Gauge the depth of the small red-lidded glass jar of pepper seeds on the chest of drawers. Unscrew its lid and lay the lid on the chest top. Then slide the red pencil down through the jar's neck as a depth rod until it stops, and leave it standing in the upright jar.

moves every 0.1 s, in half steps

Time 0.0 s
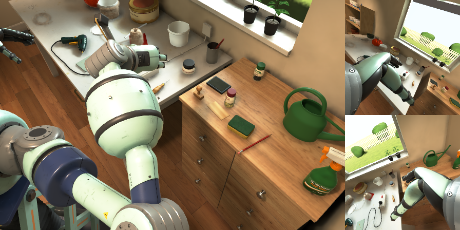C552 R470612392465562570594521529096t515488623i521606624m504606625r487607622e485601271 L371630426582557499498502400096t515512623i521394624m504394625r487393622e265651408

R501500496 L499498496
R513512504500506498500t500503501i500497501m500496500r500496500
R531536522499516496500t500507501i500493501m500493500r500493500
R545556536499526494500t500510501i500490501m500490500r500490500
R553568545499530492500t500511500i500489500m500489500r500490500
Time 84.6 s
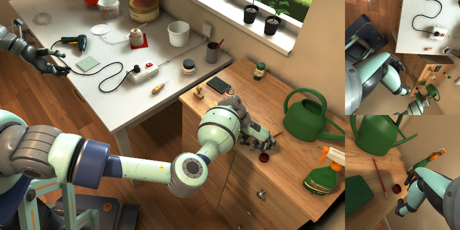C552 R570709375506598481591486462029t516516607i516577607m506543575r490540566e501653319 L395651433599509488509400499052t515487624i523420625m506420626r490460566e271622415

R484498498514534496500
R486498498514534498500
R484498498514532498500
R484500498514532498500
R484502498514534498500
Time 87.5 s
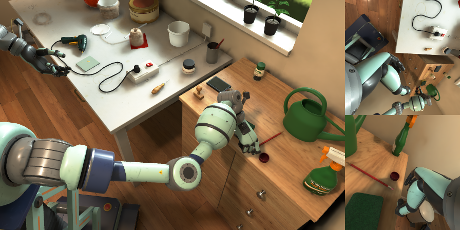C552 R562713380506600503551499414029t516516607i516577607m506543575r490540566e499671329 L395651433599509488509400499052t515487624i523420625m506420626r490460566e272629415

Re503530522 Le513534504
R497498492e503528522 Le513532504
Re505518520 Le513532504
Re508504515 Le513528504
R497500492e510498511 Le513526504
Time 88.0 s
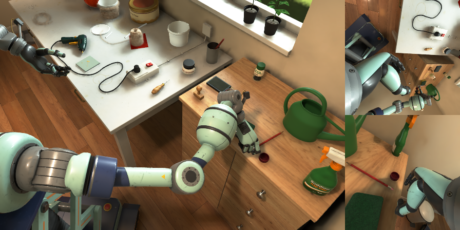C552 R561713380506600503551499414029t516516607i516577607m506543575r490540566e501675328 L395651433599509488509400499052t515487624i523420625m506420626r490460566e273634414

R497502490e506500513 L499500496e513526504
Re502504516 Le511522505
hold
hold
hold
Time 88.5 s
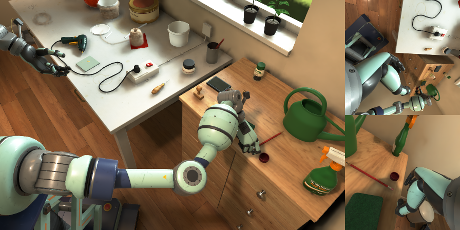C552 R561712379506600503551499414029t516516607i516577607m506543575r490540566e503674327 L395651433599509488509400498052t515487624i523420625m506420626r490460566e273636414

hold
hold
hold
R527504502502502500500t500503499i500497500
R555504515504502497500t501506499i501494500
R564504521504500497500t501509499i501491500
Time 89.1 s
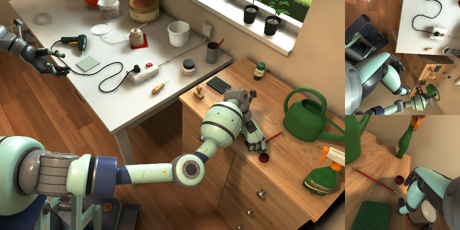C552 R570713382507600504550500413023t516520606i517573607m506543575r490540566e502674333 L395651433599509488509400498052t515487624i523420625m506420626r490460566e273636414

R561504520504500497500t501510500i501490500
R545510516t500504499i501496498m500500499r500500499
R525522509501498496500t500495500i500500501m500500499r500499500
R510524501t500496501i500498501m500501500r500499500
Rt500501501m500500501r500500501
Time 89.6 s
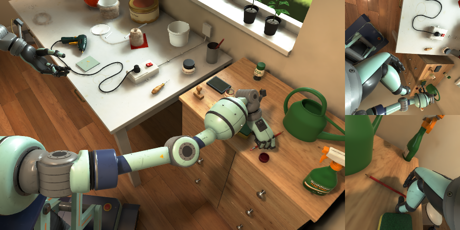C552 R579717386508600506550501414018t517522606i517567608m506544574r490540566e499672349 L395651433599509488509400499052t515487624i523420625m506420626r490460566e273636414

R495504495t500503500
Rt500505500
Rt501503499i501496498m500500499r500500499
Rt500501500i500498500m500500499
Rt500503500i500499500
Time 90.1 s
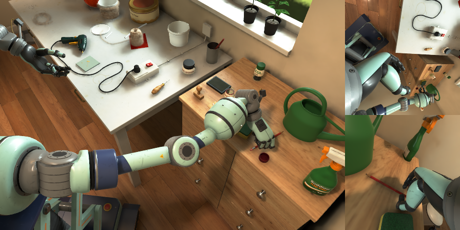C552 R579718387508599506551501414011t517528606i518563607m506543574r490540566e499672349 L395651433599509488509400499052t515487624i523420625m506420626r490460566e273636414

Rt500504499i500496499
Rt501512495i502489494m500500497r500501498
R493506493t500501500i500501500m500500501r500500501
R493514491m500500501r500500501
R495520491
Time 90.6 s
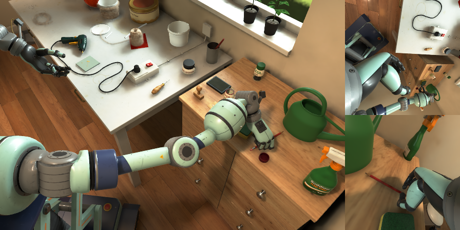C552 R580719386509599506551501414006t517532606i518562607m506543574r490540566e499673349 L395651433599509488509400499052t515487624i523420625m506420626r490460566e273636414

R495518493
R491514495
R491510495
R491510495
R491508495
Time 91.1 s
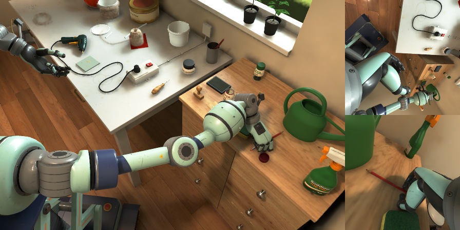C552 R579723387509599506551501414008t517531606i518564607m506543574r490540566e498674350 L395651433599509488509400499052t515487624i523420625m506420626r490460566e273636414

R491508495
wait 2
Rt501501501i500499501
Rt500504501i500496501
hold
R493508493t500504500i500496500
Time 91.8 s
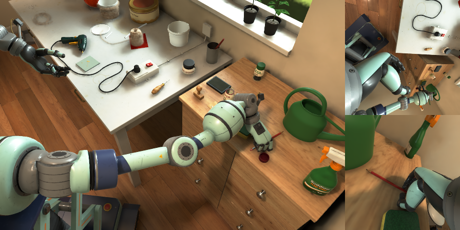C552 R579723387509599506551501414004t517533606i518561608m506543574r490540566e498674350 L395651433599509488509400498052t515487624i523420625m506420626r490460566e273636414

Ri500495500
hold
Ri500496501
Rt500502501i500496501
Ri500496501
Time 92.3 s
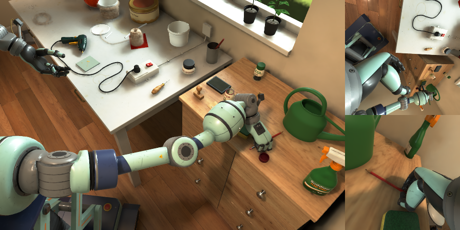C552 R579723387509599506550501414000t517536606i519556607m506543574r490540566e498674350 L395651433599509488509400498052t515487624i523420625m506420626r490460566e273636414

Rt500503500i500496500
Rt500500499i500499499
Rt500501499i500499499m500500497r500500497
hold
Ri500498500m500500497r500500497
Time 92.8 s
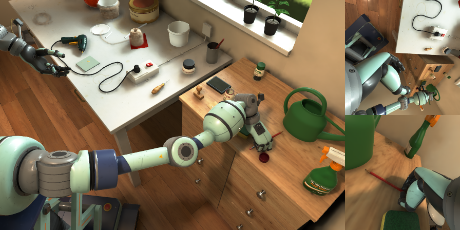C552 R579723387509599506550501414000t517536605i519555607m506543572r490540564e498674350 L395651433599509488509400498052t515487624i523420625m506420626r490460566e273636414

Rm500500497r500500497
hold
hold
R493498495m500500498r500501498
R493492495
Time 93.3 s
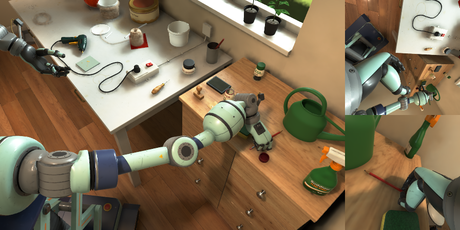C552 R579722387509599506551501414000t517536606i519554607m507544568r490541560e498674350 L395651433599509488509400499052t515487624i523420625m506420626r490460566e273636414

R493486495t500502499
R493480493i500498499
R493478491
R493480491
R495480493
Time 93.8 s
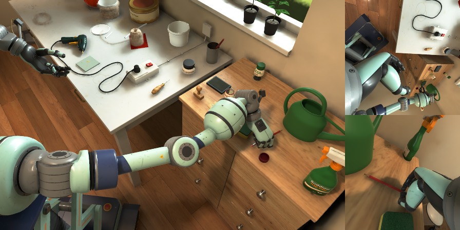C552 R579717387508599506551501414000t517537605i519554607m507544567r490541559e499673349 L395651433599509488509400498052t515487624i523420625m506420626r490460566e273636414

R495476495
R493472493
R493474493
R493484493
hold
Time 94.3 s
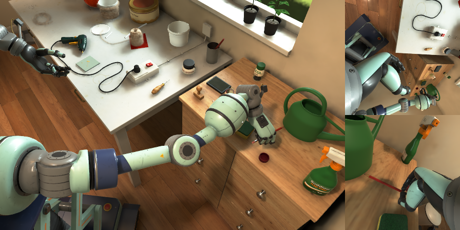C552 R579712387509599506551501414000t517537605i519554607m507544567r490541559e499671349 L395651433599509488509400498052t515487624i523420625m506420626r490460566e273636414

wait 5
R493500495
hold
hold
hold
R486480504490490499500
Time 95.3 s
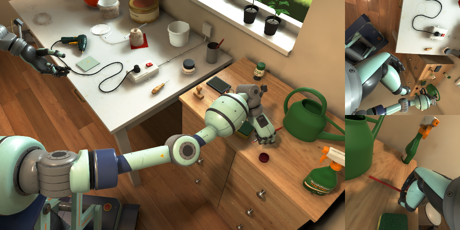C552 R579711387508600505551500414000t517537605i519554607m507544567r490541559e499671349 L395651433599509488509400499052t515487624i523420625m506420626r490460566e273636414

R478460515479478497500
R474452520475474495500
R476452517475474497500
R476452519475474497500
R476452519475474497500
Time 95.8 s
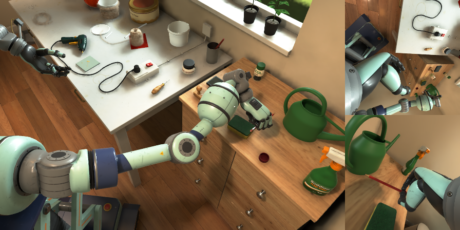C552 R573698393513598484570479432000t517537605i519554607m507544567r490541559e499669350 L395651433599509488509400499052t515487624i523420625m506420626r490460566e273636414

R476454519475474497500
R479456521475474497500
R479460521473474498500
R479462521475474497500
R481464523475474497500
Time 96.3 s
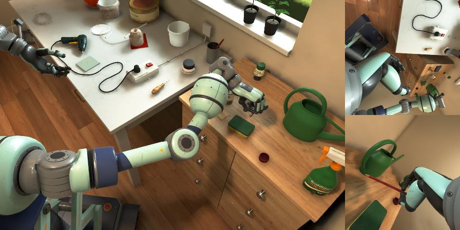C552 R569687399523591465583463458000t517537605i519554607m507544567r490541559e499668351 L395651433599509488509400499052t515487624i523420625m506420626r490460566e273636414

R483466523475474497500
R481468523475474497500
R481470523475474497500
R483472525475474497500
R485474524475474497500
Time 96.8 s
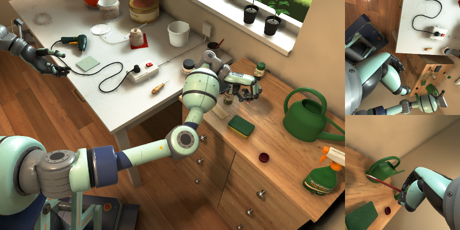C552 R565678407536580452588455490000t517537605i519554607m507544567r490541559e499666352 L395651433599509488509400499052t515487624i523420625m506420626r490460566e273636414

R485476524475474497500
R485478524475474497500
R485480524475472497500
R487482526475472497500
R487484526475474497500
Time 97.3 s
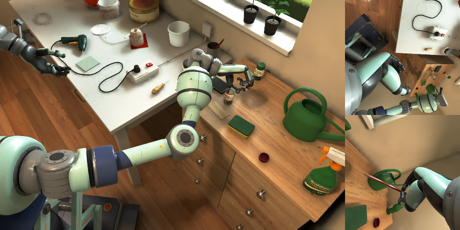C552 R562672414551566445585454524000t517537605i519554607m507544567r490541559e499665352 L395651433599509488509400499052t515487624i523420625m506420626r490460566e273636414

R487486526475474497500
R487488526475474497500
R489490526475474497500
R490492528475474497500
R492492527475474497500
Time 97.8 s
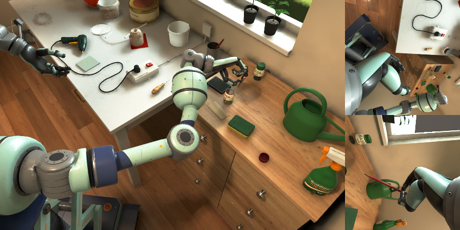C552 R559668423567551445574461554000t517537605i519554607m507544567r490541559e499665352 L395651433599509488509400499052t515487624i523420625m506420626r490460566e273636414

R492494527475472497500
R494496527475472497500
R494498527475474497500
R494498527475474495500
R494500529475474497500
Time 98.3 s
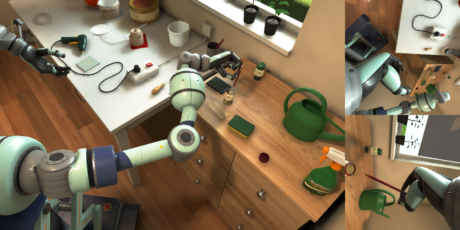C552 R558667432581536454556474579000t517537605i519554607m507544567r490541559e500664351 L395651433599509488509400499052t515487624i523420625m506420626r490460566e273636414

R494500529475474497500e494494517
R494498527475472497500e495498521
R496496527475474497500e493502519
R496498527475474497500
R495498525477476497500
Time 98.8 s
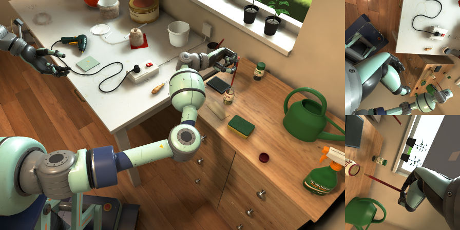C552 R557667441592524468534494594000t517537605i519554607m507544567r490541559e501663350 L395651433599509488509400499052t515487624i523420625m506420626r490460566e273637414

R496498513486484498500
hold
hold
hold
R500514500500500498500
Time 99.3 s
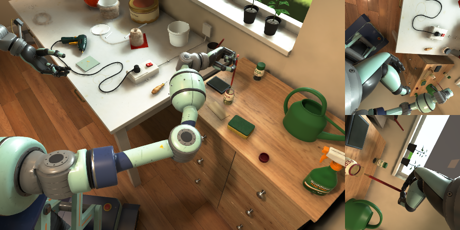C552 R557667442593522471530498595000t517537605i519554607m507544567r490541559e501662349 L395651433599509488509400498052t515487624i523420625m506420626r490460566e273637414

R502530502497500494500
R500548500
R500558498
R500562498
R497562496
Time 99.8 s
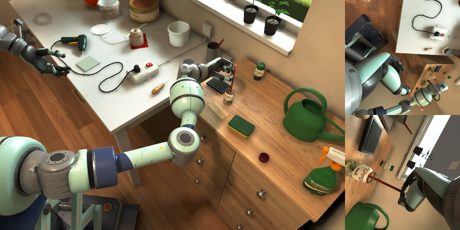C552 R557681443594519471530498595000t517537605i519554607m507544567r490541559e500667350 L395651433599509488509400499052t515487624i523420625m506420626r490460566e273637414

R497558496
R498552498
R500538498
R497526496
R499512494
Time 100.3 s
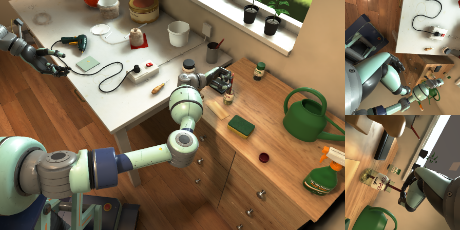C552 R557693443594519471530498595000t517537605i519554607m507544567r490541559e499671350 L395651433599509488509400499052t515487624i523420625m506420626r490460566e273637414

hold
hold
Rt501501500i500497498
hold
hold
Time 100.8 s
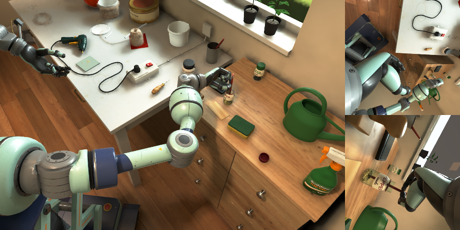C552 R557693443594519471530498595000t517537606i519554607m507543567r490541559e499671350 L395651433599509488509400499052t515487624i523420625m506420626r490460566e273637414

hold
hold
hold
hold
hold
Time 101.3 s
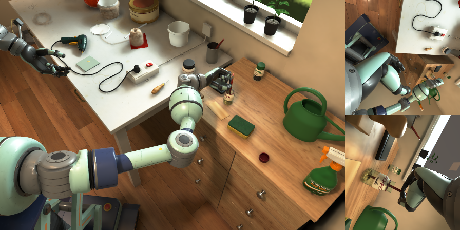C552 R557693443594519471530498595000t518537606i519554607m507543567r490541559e499671350 L395651433599509488509400499052t515487624i523420625m506420626r490460566e273637414

hold
hold
hold
hold
hold
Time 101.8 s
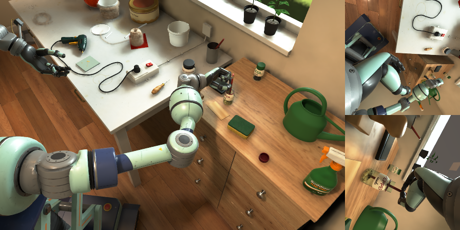C552 R557693443594519471530498595000t518537606i519554607m507543567r490541559e499671350 L395651433599509488509400499052t515487624i523420625m506420626r490460566e273637414

hold
hold
hold
hold
hold
hold
